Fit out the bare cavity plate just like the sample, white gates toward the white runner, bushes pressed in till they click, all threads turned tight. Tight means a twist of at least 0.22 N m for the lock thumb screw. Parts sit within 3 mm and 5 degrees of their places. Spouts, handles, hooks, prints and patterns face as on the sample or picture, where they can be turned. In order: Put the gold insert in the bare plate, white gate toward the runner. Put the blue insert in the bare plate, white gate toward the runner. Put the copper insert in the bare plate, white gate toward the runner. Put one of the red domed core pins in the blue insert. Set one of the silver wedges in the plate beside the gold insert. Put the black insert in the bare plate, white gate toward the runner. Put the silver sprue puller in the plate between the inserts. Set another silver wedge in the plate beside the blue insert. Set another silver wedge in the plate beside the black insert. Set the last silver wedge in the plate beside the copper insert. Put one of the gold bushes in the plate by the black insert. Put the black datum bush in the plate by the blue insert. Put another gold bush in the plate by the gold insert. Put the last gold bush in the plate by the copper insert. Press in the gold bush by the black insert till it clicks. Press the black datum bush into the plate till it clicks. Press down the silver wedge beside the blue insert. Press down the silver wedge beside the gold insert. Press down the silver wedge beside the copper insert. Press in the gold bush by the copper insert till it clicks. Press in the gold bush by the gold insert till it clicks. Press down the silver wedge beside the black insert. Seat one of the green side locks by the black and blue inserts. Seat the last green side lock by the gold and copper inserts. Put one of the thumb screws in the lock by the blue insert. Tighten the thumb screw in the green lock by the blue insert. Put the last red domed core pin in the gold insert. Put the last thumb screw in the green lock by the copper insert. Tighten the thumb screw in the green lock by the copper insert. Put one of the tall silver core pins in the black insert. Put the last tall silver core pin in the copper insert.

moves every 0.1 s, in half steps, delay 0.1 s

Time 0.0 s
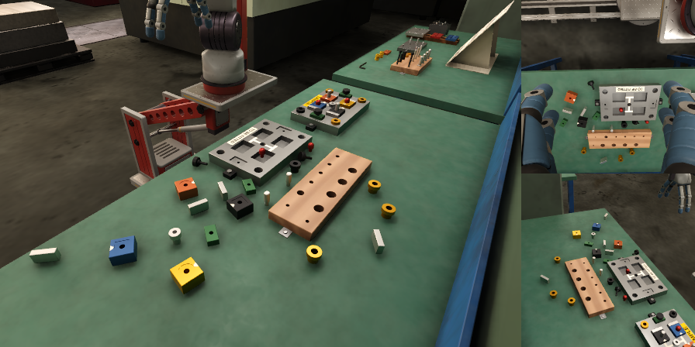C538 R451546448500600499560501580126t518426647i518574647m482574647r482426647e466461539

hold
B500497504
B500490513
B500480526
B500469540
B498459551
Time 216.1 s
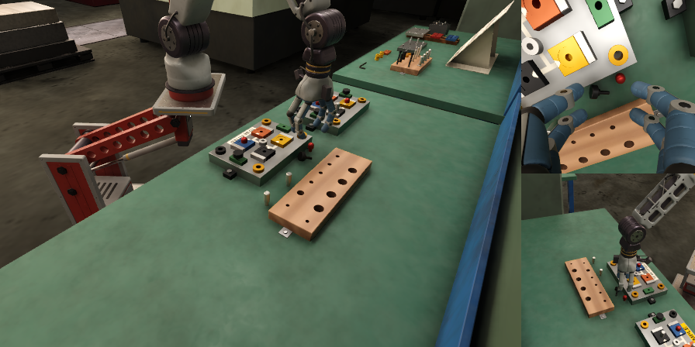C538 R535606435500600500583500556055t518464647i518535647m482535646r482465647e482480481

R521542508501466498500
R508528503
R503510500
R500500500498500499500
hold
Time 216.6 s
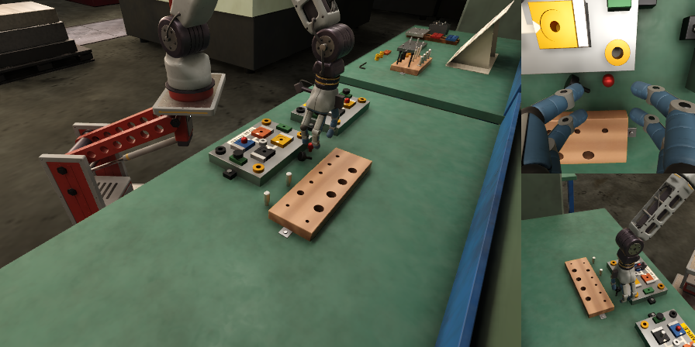C538 R541613437500600500561500579055t518464647i518535647m482535646r482465647e488484478

hold
R500524500t500502500i500498500m500498500r500502500
R499544502t500505500i500494500m500495500r500505500
R502544501t500508500i500491500m500492500r500509500
R502524501500500500500t500510500i500489500m500490500r500511500
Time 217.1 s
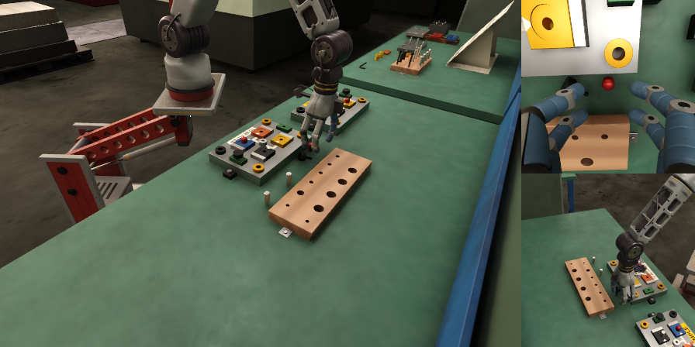C538 R541618437500600500561500579051t518466647i518533647m482534646r482466647e490486477

R500512500t500511500i500489500m500489500r500512500
Rt500511500i500489500m500488500r500512500
Rt500511500i500488500m500488500r500512500
Rt500505500i500494500m500495500r500506500
Rt500505500i500495500m500495500r500505500
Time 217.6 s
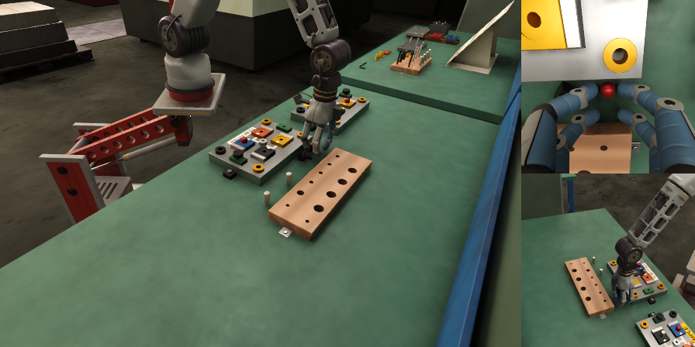C538 R541622437500600500561500579016t518484647i518516647m482516647r482485647e492488476

Rt500507497i500488495m500490496r500510496
Rt500521489i500470483m500472485r500528484
Rt501530482i500458471m500462474r500538473
R500496500t501525486i500464478m500474484r500526483
R500476500t500523487i500465479m500476485r500524485
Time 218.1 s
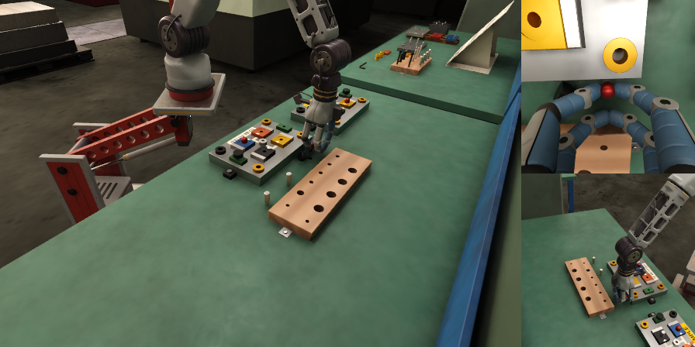C538 R541622437500600500561500579011t518487646i518514646m482505642r482496642e492488476

R496452499t500523488m500477486
R473428500m500476486
R446420500t500524487i500464478m500475485r500525484
R413444501
R398484500502498501500
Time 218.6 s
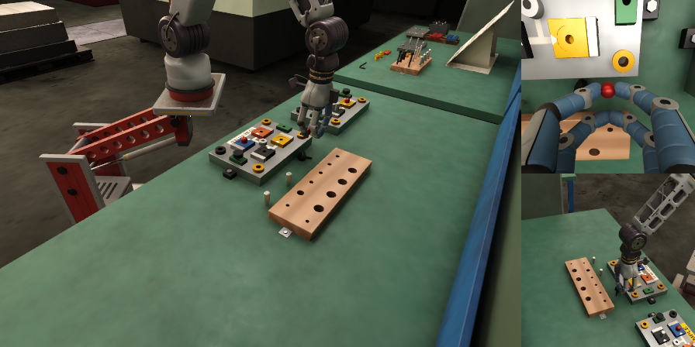C538 R535608437500600500561500579011t518487646i518514646m482505642r482496642e482480481

R420514501
R456530500
R482524501
hold
hold
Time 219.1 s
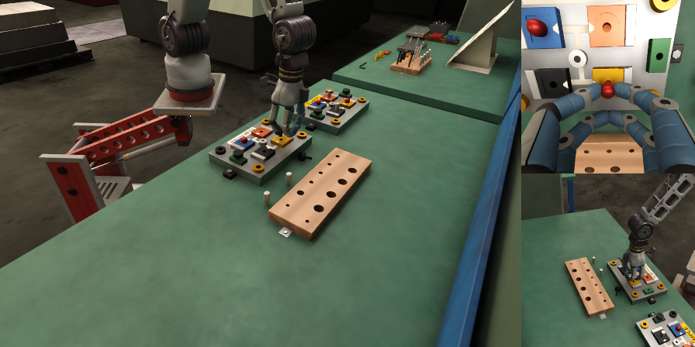C538 R518610437500600501560500580011t518487646i518514646m482505642r482496642e474476481

hold
hold
R503504500497500498500
R506506499495500496500
R503508500
R500510500
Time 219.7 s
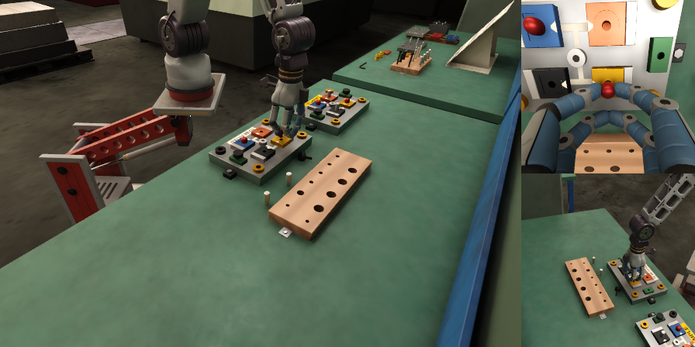C538 R518610437501600499560500580011t518487646i518514646m482505642r482496642e474476482

R500512500
R500512500
R500512500
R500510500
R500508500
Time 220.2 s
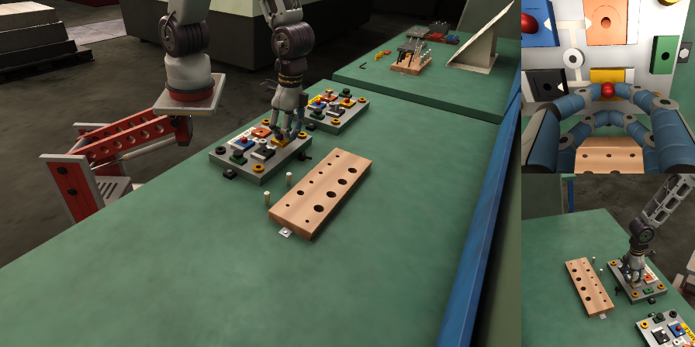C538 R519614437501600498560501580011t518487646i518514646m482505642r482496642e476477480

hold
Rt500523488i501465479m500476485r500524485
hold
Rt500519491i501471485m500480489r500520489
Rt500507497i500488495m500492496r500508496
Rt500499500i500500501m500500501r500501500
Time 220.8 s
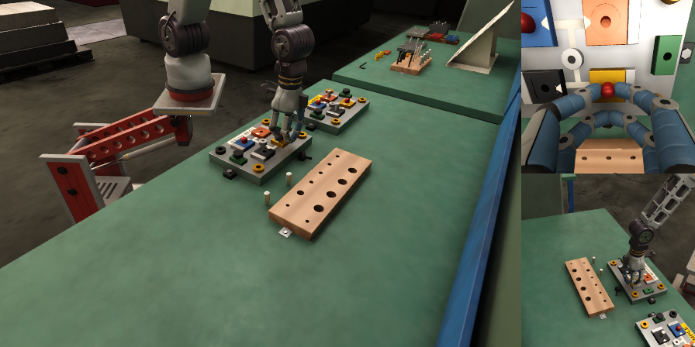C538 R519614437501600498560500580011t518487646i518514646m482505642r482495642e476477480

Ri500501500m500501500r500500499
R500500500r500500499
R500496500t500501499i500501500m500500499r500500499
R500488500t500499500i500503500m500502500r500498500
R500476500t500496500i500504500m500503500r500497500
